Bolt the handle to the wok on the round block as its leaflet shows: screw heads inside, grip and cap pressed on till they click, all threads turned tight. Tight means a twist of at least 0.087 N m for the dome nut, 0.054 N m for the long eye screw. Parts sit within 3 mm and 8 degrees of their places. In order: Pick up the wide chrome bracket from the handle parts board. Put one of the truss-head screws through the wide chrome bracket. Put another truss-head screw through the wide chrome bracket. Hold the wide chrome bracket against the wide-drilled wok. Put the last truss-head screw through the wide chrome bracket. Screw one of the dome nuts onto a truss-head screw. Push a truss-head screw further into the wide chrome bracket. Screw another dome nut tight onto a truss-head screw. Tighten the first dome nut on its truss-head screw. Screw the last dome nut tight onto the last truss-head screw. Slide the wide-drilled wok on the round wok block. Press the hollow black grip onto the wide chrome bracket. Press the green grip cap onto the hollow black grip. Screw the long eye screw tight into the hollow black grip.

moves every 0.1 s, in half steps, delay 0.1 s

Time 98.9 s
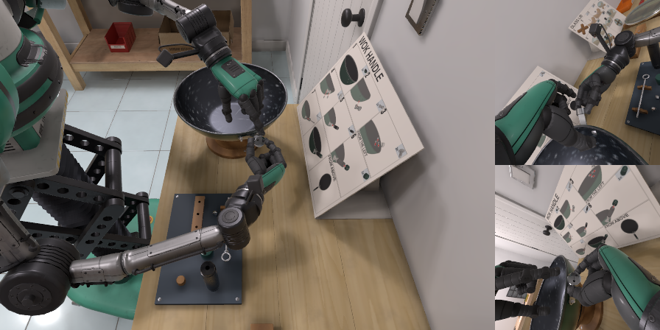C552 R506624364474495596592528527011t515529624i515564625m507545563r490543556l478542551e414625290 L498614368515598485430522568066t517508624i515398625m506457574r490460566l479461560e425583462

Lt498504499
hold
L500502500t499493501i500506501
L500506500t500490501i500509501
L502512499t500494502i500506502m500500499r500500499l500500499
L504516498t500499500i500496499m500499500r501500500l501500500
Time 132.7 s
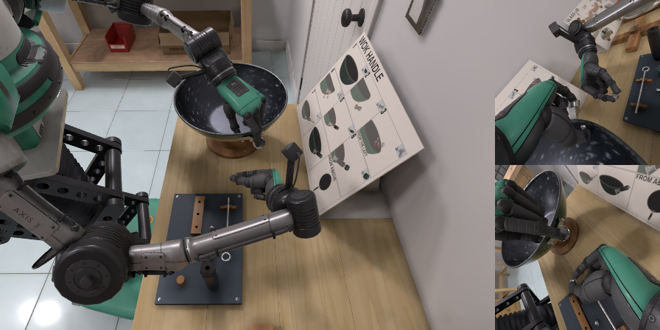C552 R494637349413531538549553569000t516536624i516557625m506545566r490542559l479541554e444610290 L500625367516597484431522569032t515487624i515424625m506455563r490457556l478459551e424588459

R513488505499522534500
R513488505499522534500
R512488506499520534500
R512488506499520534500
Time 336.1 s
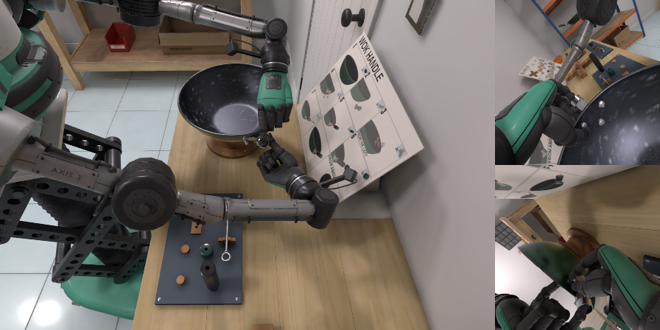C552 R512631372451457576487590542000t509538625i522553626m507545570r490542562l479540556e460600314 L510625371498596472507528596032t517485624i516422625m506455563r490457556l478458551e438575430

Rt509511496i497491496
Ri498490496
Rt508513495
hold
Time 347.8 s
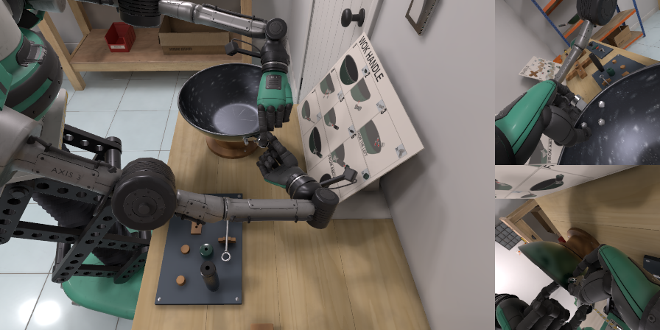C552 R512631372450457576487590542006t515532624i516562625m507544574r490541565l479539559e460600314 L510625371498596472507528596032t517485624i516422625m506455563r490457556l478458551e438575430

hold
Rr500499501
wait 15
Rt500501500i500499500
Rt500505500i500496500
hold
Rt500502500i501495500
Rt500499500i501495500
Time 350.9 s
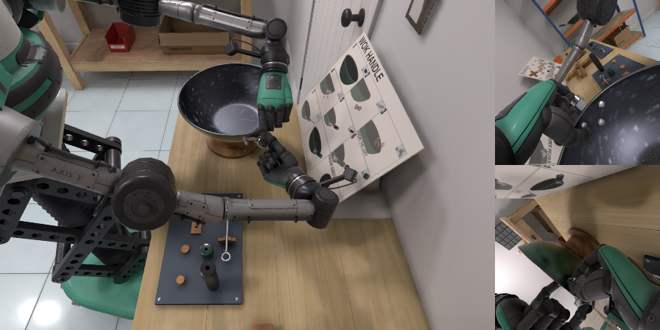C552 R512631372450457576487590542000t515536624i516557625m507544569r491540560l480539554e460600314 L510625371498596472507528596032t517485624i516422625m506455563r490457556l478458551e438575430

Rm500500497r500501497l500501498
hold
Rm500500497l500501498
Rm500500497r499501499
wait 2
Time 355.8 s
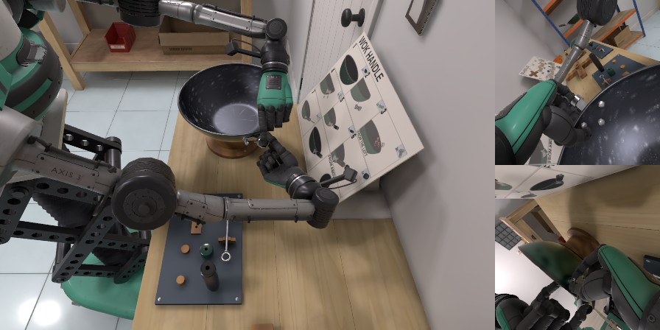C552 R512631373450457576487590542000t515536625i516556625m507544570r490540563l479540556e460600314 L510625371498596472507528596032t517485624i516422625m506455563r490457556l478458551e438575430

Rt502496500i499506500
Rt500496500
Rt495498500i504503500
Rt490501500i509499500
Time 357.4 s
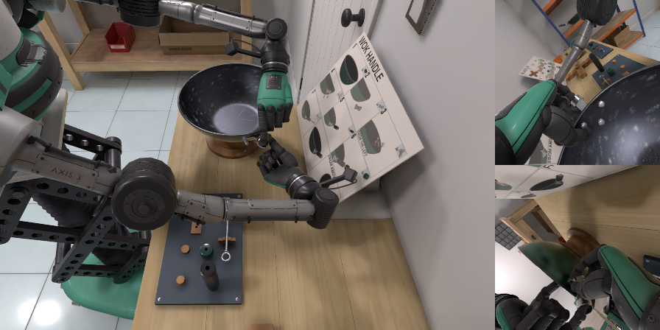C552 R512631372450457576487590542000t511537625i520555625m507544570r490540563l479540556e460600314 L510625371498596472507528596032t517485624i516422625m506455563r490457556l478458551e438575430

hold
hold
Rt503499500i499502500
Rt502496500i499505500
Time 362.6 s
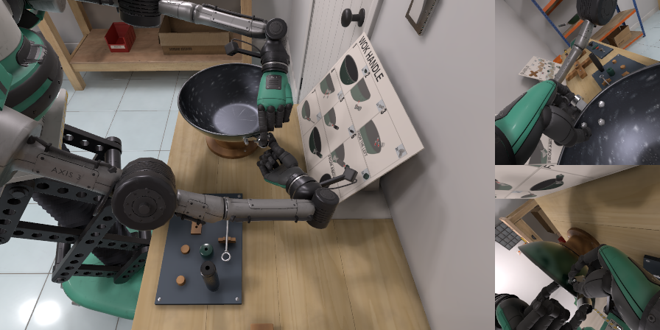C552 R512631372450457576487590542000t507540625i525552624m507544570r490540563l479540556e460600314 L510625371498596472507528596032t517485624i516422625m506455563r490457556l478458551e438575430

hold
Rt510507498i498493497
Rt509509497i497492496
Rt510510496
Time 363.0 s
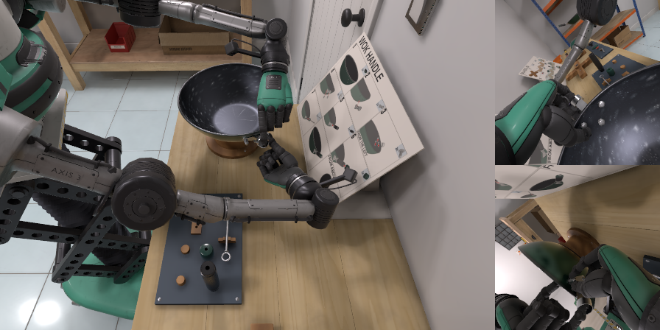C552 R512631372450457576487590542000t510538625i522554625m507544570r490540563l479540556e460600314 L510625371498596472507528596032t517485624i516422625m506455563r490457556l478458551e438575430

Ri497491496
Rt509512496i497490496
hold
Rt508514495
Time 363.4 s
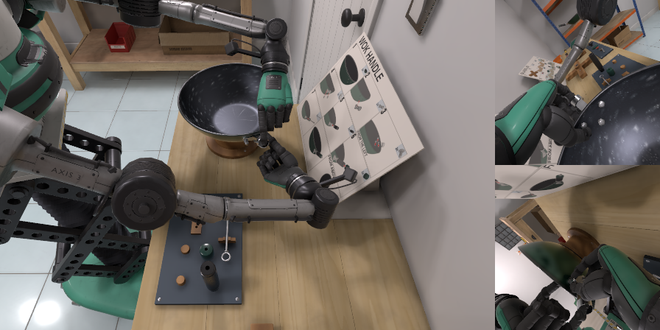C552 R512631372450457576487590542000t512536625i517555625m507544570r490540563l479540556e460600314 L510625371498596472507528596032t517485624i516422625m506455563r490457556l478458551e438575430

Rt504500500i499502500
Rt504497500i500505500
Rt503496500i499506500
Rt499497499i501504499
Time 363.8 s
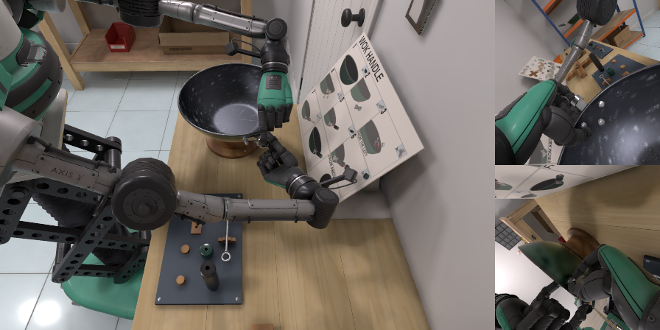C552 R512631372450457576487590542003t516534625i516558625m507544570r490540563l479540556e460600314 L510625371498596472507528596032t517485624i516422625m506455563r490457556l478458551e438575430

Rt493499500i506501500
Rt489503500i510497500
Rt489506500i510495500
Rt495507499i505493499
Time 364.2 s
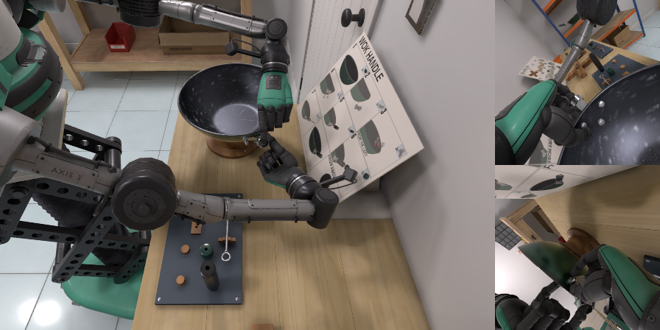C552 R512631372450457576487590542004t508533625i524560625m507544570r490540563l479540556e460600314 L510625371498596472507528596032t517485624i516422625m506455563r490457556l478458551e438575430

Rt503509499i499491498
Rt508512498i495488497
Rt509511498i494489497
Rt510507499i496494498
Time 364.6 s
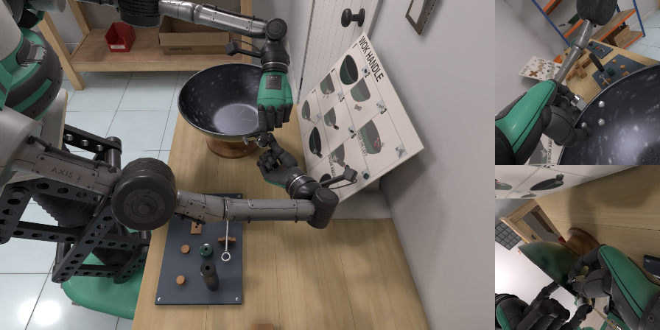C552 R512631372450457576487590542000t507540625i525551624m507544570r490540563l479540556e460600314 L510625371498596472507528596032t517485624i516422625m506455563r490457556l478458551e438575430

hold
Rt511508498i498493497
Rt511509497i497493496
Rt510510496i496492496
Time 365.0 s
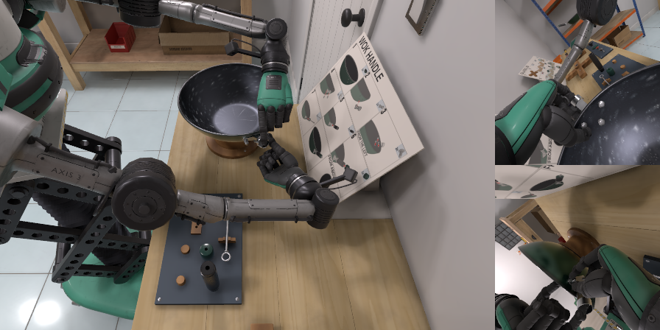C552 R512631372450457576487590542000t509538625i522554625m507544570r490540563l479540556e460600314 L510625371498596472507528596032t517485624i516422625m506455563r490457556l478458551e438575430

Rt510511495i497491495
Ri498490496
Rt509513495
hold
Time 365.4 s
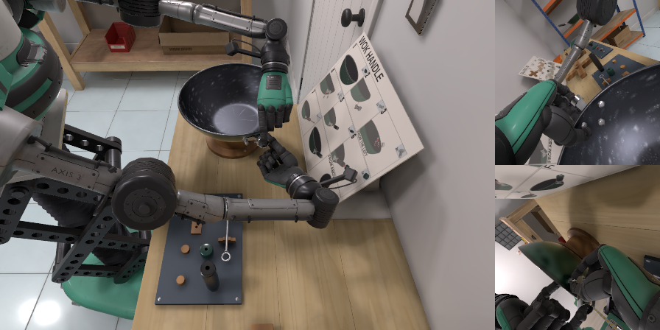C552 R512631373450457576487590542000t512536624i517555625m507544570r490540563l479540556e460600315 L510625371498596472507528596032t517485624i516422625m506455563r490457556l478458551e438575430

Rt505498500i499504500
Rt504495500i499506500
Rt502496500
Rt496498500i504503500
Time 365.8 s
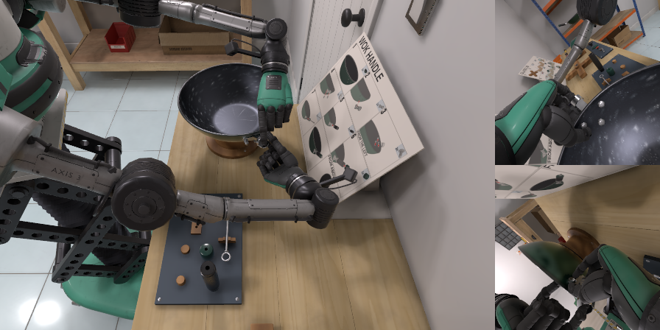C552 R512631372450457576487590542005t517532624i516560625m507544570r490540563l479540556e459600314 L510625371498596472507528596032t517485624i516422625m506455563r490457556l478458551e438575430

Rt490502500i508499500
Rt488505500i510495500
Rt492507500i507494500
Rt500508500i502492499
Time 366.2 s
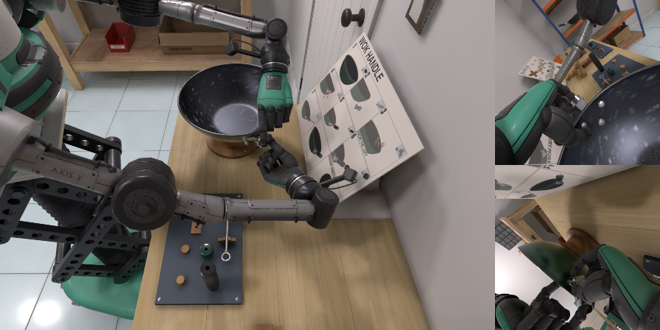C552 R512631372450457576487590542002t506534625i525558625m507544570r490540563l479540556e460600314 L510625371498596472507528596032t517485624i516422625m506455563r490457556l478458551e438575430

Rt506511498i496490497
Rt509512497i494488496
Rt511507499i496493498
Rt511506499
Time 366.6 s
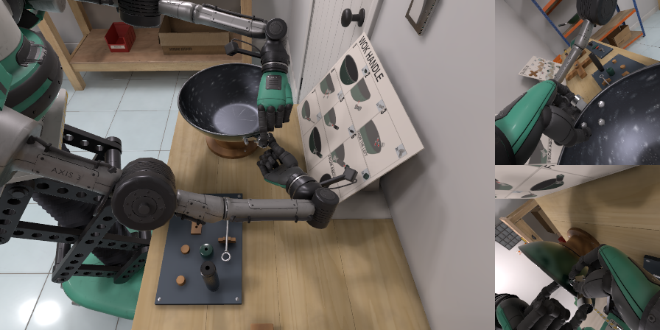C552 R512631372451457576487590542000t506540624i523552625m507544570r490540563l479540556e460600314 L510625371498596472507528596032t517485624i516422625m506455563r490457556l478458551e438575430

Rt511507498i497493497
Rt511509497i497492496
Rt511510497i496491496
Rt511510496
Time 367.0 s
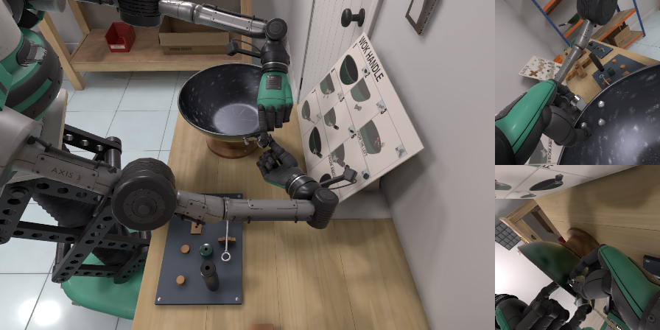C552 R512631372450457576487590542000t509539624i521554625m507544570r490540563l479540556e459600314 L510625371498596472507528596032t517485624i515422625m506455563r490457556l478458551e438575430

Rt511510496
Rt511511496
hold
Rt507496501i498503500
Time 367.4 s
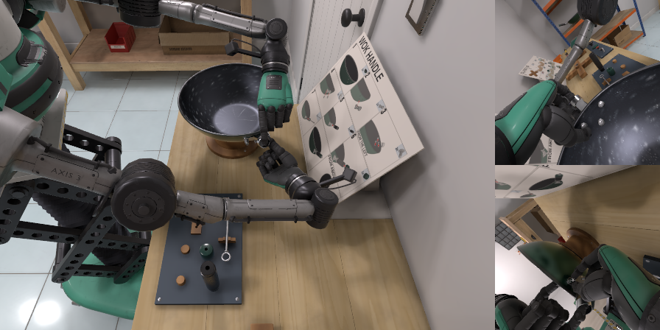C552 R512631372450457576487590542000t510539623i518555625m507544570r490540563l479540556e459601314 L510625371498596472507528596032t517485624i515422625m506455563r490457556l478458551e438575430

Rt507493501i497506500
Rt507493501i498507500
Rt501497500i502504500
Rt493500500i507501500
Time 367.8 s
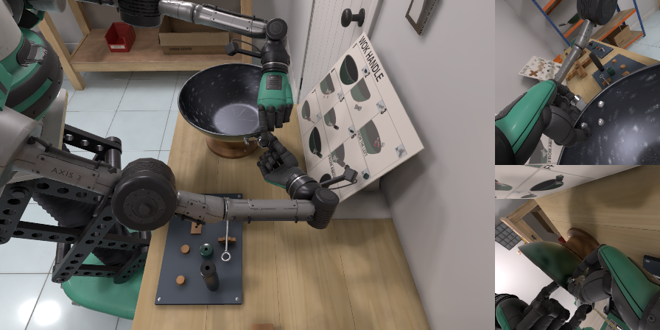C552 R512631372451457576487590542006t516532624i516561625m507544570r490540563l479540556e460600314 L510625371498596472507528596032t517485624i515422625m506455563r490457556l478458551e438575430

Rt489504500i510496500
Rt490506500i509494500
Rt496507500i503493499
Rt504510499i498491498
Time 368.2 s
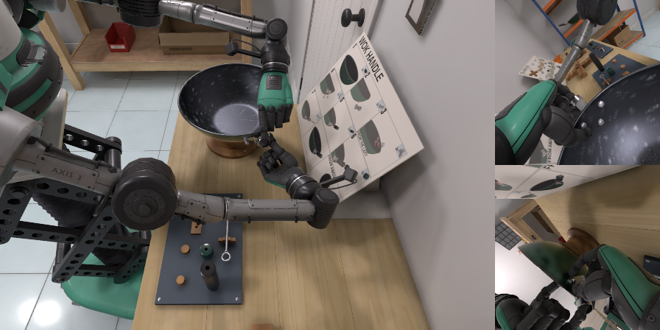C552 R512631372451457576487590542000t506535625i527557625m507544570r490540563l479540556e460600314 L510625371498596472507528596032t517485624i515422625m506455563r490457556l478458551e438575430

Rt508513498i494488497
Rt511508499i496492498
hold
Rt510507498i497493496
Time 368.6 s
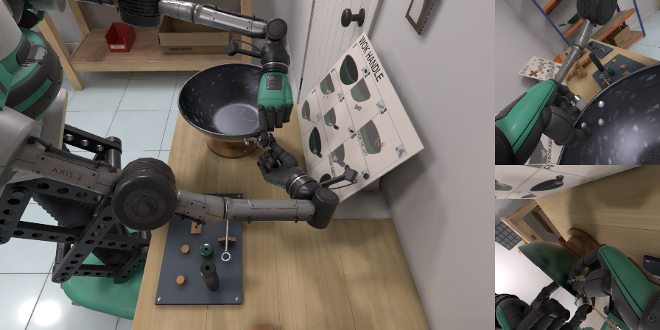C552 R512631372451457576487590542000t508540625i524553625m507544570r490540563l479540556e460600314 L510625371498596472507528596032t517485624i515422625m506455563r490457556l478458551e438575430

Rt510508497i496492496
Rt511509497
Rt511510496i497490495
Ri498490495
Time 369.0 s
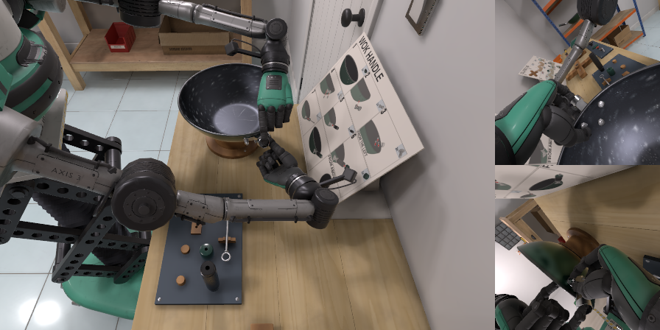C552 R512631372450457576487590542000t509539624i520554625m507544570r490540563l479540556e459601314 L510625371498596472507528596032t517485624i515422625m506455563r490457556l478458551e438575430

Rt510511496
hold
Rt507510497
Rt507504498i500496498
Rt508496500i499504500
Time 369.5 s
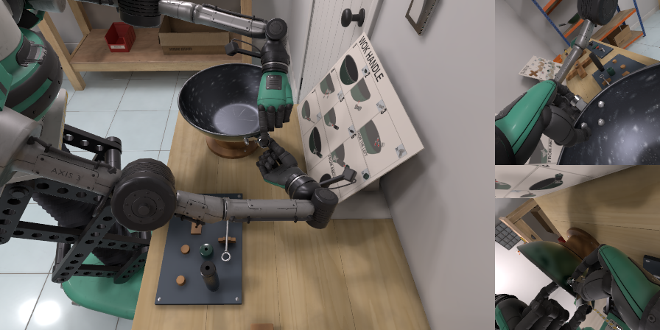C552 R512631373450457576487590542000t509539624i517554624m507544570r490540563l479540556e459601314 L510625371498596472507528596032t517485624i515422625m506455563r490457556l478458551e438575430

Rt508493501i498507501
Rt507494501
Rt502497500
Ri501501500
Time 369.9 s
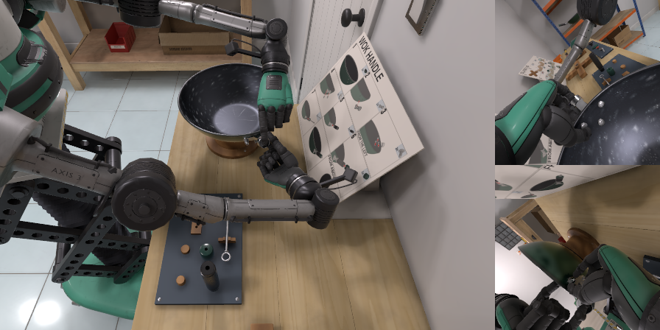C552 R512631372450457576487590542006t516532624i515561625m507544570r490540563l479540556e460600314 L510625371498596472507528596032t517485624i515422625m506455563r490457556l478458551e438575430

Rt498499500
Rt500501500i499500500
Rt500501500i499501500m500500502r500500502l500500502
Rm499499504l500499504
Rr500500502
Rt500499500m499500502r500500502
Rm500500501
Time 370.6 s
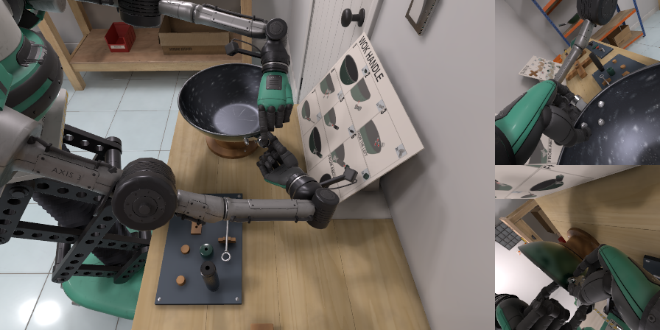C552 R512631372450457576487590542006t515531624i515562625m506543574r490540566l479539560e460600314 L510625371498596472507528596032t517485624i515422625m506455563r490457556l478458551e438575430

hold
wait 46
R500500500510510484500
R500500500519518471500
R498500496516514477500 Li502514499
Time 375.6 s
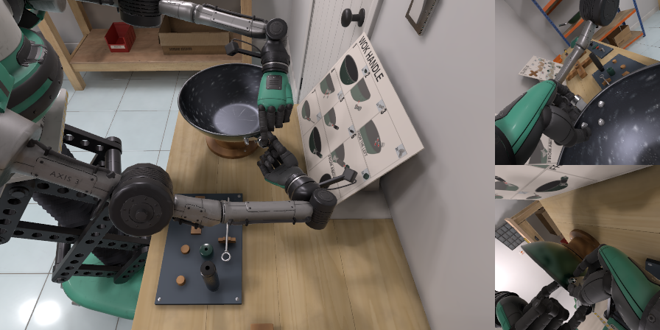C552 R512631373451457576499587548007t515531624i515562625m506543574r490540566l479539560e455606311 L510625371498596472507528596032t517485624i515422625m506455563r490457556l478458551e438575430

R501498497506506490500
hold
hold
hold
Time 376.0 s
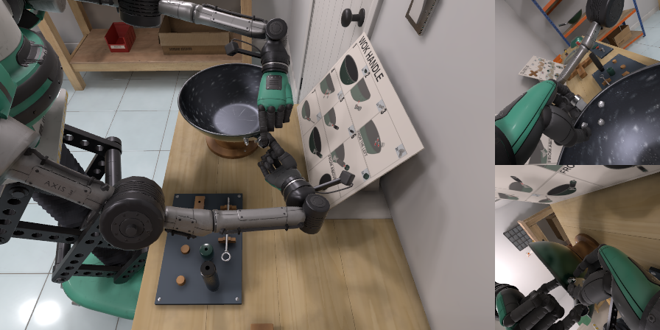C552 R512631372451457576504586551007t515531624i515562625m506543574r490540566l479539560e454607310 L510625371498596472507528596032t517485624i516422625m506455563r490457556l478458551e438575430

Rt500503500i500498500
Rt500504500i500497500
Ri500497500
Rt499504500i500496500
Rt499499500i500496500
Rt500499500
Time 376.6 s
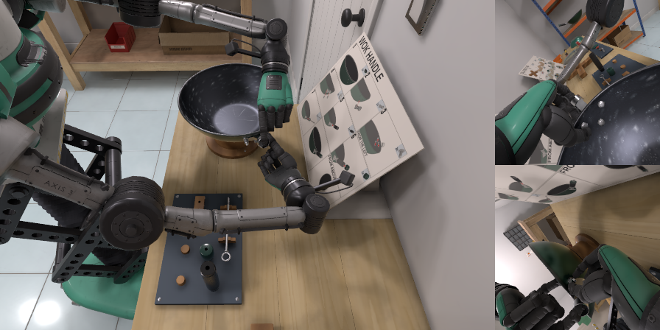C552 R512631372451457576504586551001t515535624i516558625m506543574r490540566l479539560e454607310 L510625371498596472507528596032t517485624i516422625m506455563r490457556l478458551e438575430

Rt500501500
Rt501513496i502490496m500500499r500501498l500500499
Rt503523492i504480491m500500497r500500497l500500497
Rt503528488i505475487l501500497
Rm500500497r500500497
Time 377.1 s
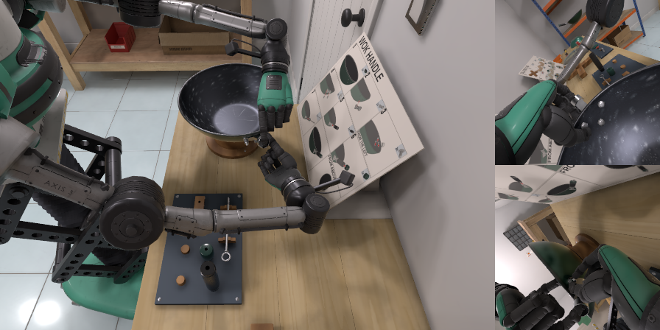C552 R512631372451457576504586551000t515536624i516555625m506543572r491540564l479539558e454607310 L510625371498596472507528596032t517485624i516422625m506455563r490457556l478458551e438575430

Rm500500497r500500497l501501497
Rm500500497
Rm500500497r500500497
Rm500500497r499500497l500500498
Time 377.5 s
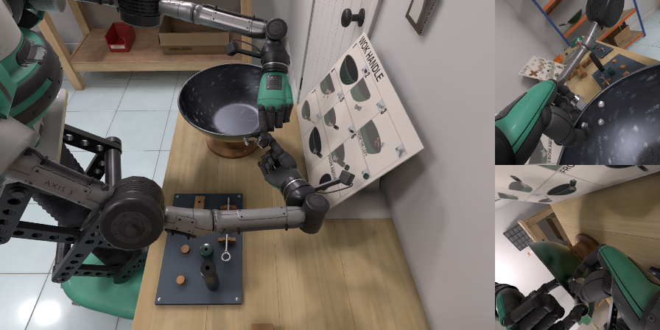C552 R512631372451457576504586551000t515536624i516555625m506544569r491540561l479540555e454607310 L510625371498596472507528596032t517485624i516422625m506455563r490457556l478458551e438575430

hold
Rm500500497r500501497l500500498
hold
hold
Rm500501498r499501499l500501499
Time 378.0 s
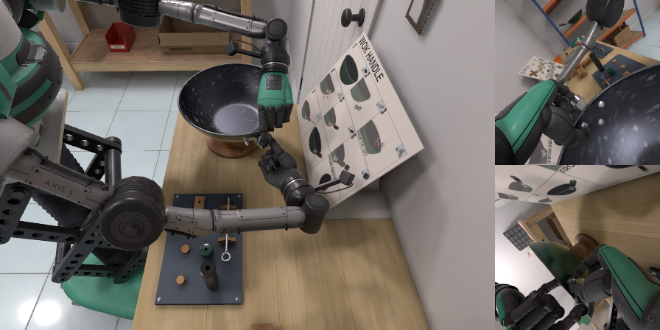C552 R512631372451457576504586551000t515536624i516555625m506544565r491541557l479540552e454607310 L510625371498596472507528596032t517485624i516422625m506455563r490457556l478458551e438575430

hold
hold
Rt503527488r500502499l500501499
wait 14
R500500500496496506500
R500500500493494512500
R500500500494494510500
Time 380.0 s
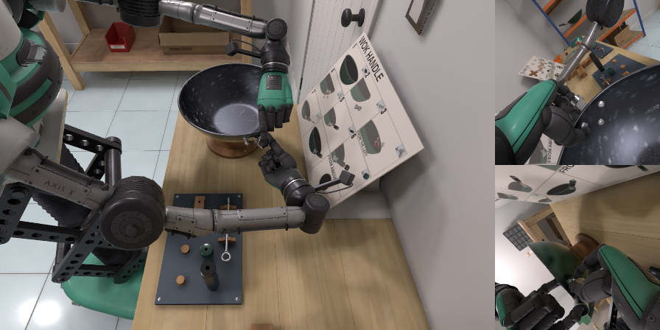C552 R512631372451457576502587550000t515536624i516555625m506545563r490543556l478542551e454606310 L510625371498596472507528596032t517485624i516422625m506455563r490457556l478458551e438575430

hold
hold
hold
R498500501496496506500
